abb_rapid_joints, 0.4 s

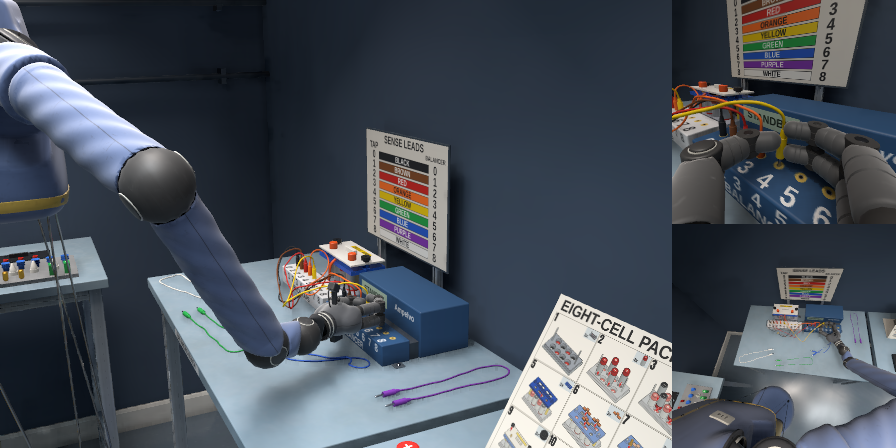R joints 52 65 -112 87 52 13 166, 786 -458 90, 85 53 -5, 53 -85 0, 2, tips 0 -15 159, 15 9 160, -15 10 161. Torso joints 931. Base. Camera 89 -1854 690, 39 89 -25, 91 -41 -2
MoveAbsJ [52.0,65.2,-112.4,86.7,52.2,12.8,166.3], vmax, fine, tool0;
g_MoveTo 2.3;
Set_thumb [0.0,-15.2,158.9];
Set_index [15.2,8.8,159.9];
Set_middle [-15.2,10.4,160.6];
Set_torso [931.1];
Set_base [0.0,0.0,0.0];

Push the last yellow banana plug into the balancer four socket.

MoveAbsJ [51.1,65.0,-112.3,86.2,52.9,13.0,166.2], vmax, fine, tool0;
g_MoveTo 0.0;
Set_thumb [0.0,-5.2,153.0];
Set_index [15.2,1.8,156.0];
Set_middle [-15.2,1.3,155.7];
